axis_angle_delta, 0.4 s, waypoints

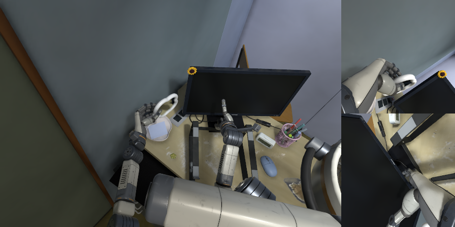R 367 -534 226, 83 -56 5, -12 -27 -96, 96, tips 15 -36 106, 21 130 107, 4 131 108, -13 131 104, -31 125 83. L 535 -275 275, -5 -100 0, -100 5 -5, 17, tips 15 -32 124, 21 -66 124, 4 -61 125, -12 -63 121, -27 -61 110. Camera 117 101 1038, 39 -43 -81, -68 -73 6

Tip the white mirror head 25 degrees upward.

right position: 0.0 0.0 0.0; thumb: 0.0 0.0 0.0; index: 0.0 0.0 0.0; middle: 0.0 0.0 0.0; ring: 0.0 0.0 0.0; little: 0.0 0.0 0.0
left position: 0.5 -0.1 -0.2; rotation: 0.08 1.00 -0.01 10.2; gripper: 0.0; thumb: 0.2 -2.4 -0.9; index: -0.1 1.1 -0.3; middle: 0.0 0.6 -0.2; ring: 0.0 0.4 -0.1; little: -0.1 0.2 -0.1
